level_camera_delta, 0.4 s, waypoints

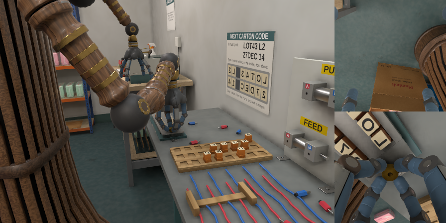R 2 397 1051, -1 100 0, 31 0 -95, 25, tips 0 -22 179, 22 0 179, 0 23 179, -23 0 179. L -213 248 1605, 0 100 0, 93 0 -37, 195, tips 0 110 179, 110 0 179, 0 -110 179, -110 0 179. Base. Camera 1271, -1 30 96, 100 5 0

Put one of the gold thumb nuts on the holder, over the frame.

R500500501500425500508t500496500i503500500m500504500r496500500 L500500500
